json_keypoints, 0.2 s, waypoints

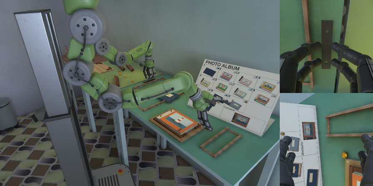R 587 -299 111, 67 -13 -73, -73 -26 -62, 126, tips 18 -74 147, 18 73 147, -18 74 146, -18 -74 147. L 510 441 35, 0 0 -100, -33 94 0, 18, tips 18 16 147, 18 -17 147, -18 -17 147, -18 17 147. Base. Camera 64 -896 611, 23 86 -46, 96 -28 -5
{"right": {"points": [506.6, -283.2, 198.8, 640.7, -280.0, 156.8, 533.4, -318.6, 65.5], "thumb": [18.4, -73.6, 147.0], "index": [18.4, 73.3, 147.0], "middle": [-18.4, 74.1, 146.5], "ring": [-18.4, -74.3, 146.9]}, "left": {"points": [510.5, 440.7, 155.4, 504.1, 458.4, 35.4, 516.7, 422.9, 35.4], "thumb": [18.4, 16.3, 146.7], "index": [18.4, -17.4, 146.7], "middle": [-18.4, -16.8, 147.0], "ring": [-18.4, 17.5, 146.6]}, "base": [0.0, 0.0, 0.000]}

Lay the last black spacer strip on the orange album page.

{"right": {"points": [506.7, -283.1, 198.8, 640.7, -279.9, 156.8, 533.3, -318.7, 65.6], "thumb": [18.4, -73.7, 146.9], "index": [18.4, 72.9, 147.2], "middle": [-18.4, 73.7, 146.9], "ring": [-18.4, -73.8, 146.9]}, "left": {"points": [509.8, 440.7, 138.7, 505.7, 453.6, 18.7, 514.6, 428.4, 18.7], "thumb": [18.4, 13.1, 145.2], "index": [18.4, -12.1, 144.7], "middle": [-18.4, -10.5, 144.5], "ring": [-18.4, 12.2, 144.6]}}
